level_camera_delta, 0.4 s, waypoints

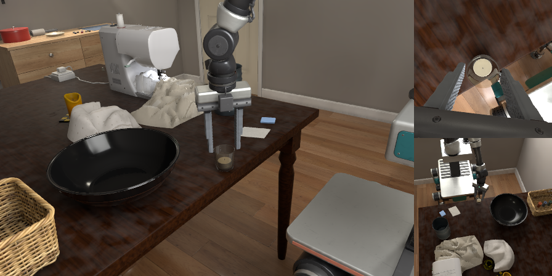R 20 400 751, -1 99 10, 99 0 15, 61. Camera 472, -3 45 89, 100 6 0

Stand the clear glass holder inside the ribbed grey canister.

R500509499503500501509
